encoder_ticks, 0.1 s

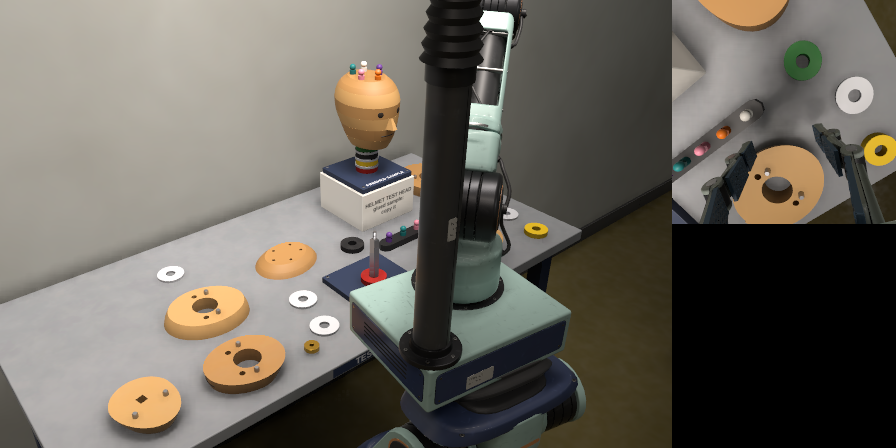R joints 46 46 4 91 -4 44 -27, 431 -366 69, 0 1 -100, -22 -98 -1, 82. Torso joints 341. Base. Camera -663 608 851, 76 -42 -50, -49 -87 -1
2567,2571,2096,3086,2002,2543,1741,82,341,0,0,2048

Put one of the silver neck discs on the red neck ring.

2614,2641,2099,2969,1998,2585,1680,82,341,0,0,2048
